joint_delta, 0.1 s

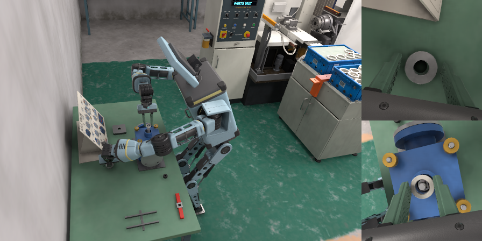R joints 118 14 -81 107 -85 75 5, 394 85 247, 0 41 -91, 100 -1 -1, 33. L joints 108 22 -109 49 124 -61 106, 649 160 29, 1 -41 -91, -100 1 -1, 57. Torso joints 428. Base. Camera 651 1382 1357, -26 -73 -63, -96 28 8

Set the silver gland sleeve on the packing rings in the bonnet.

R500500500500500500500467 L500500500502499500501459 B500500500
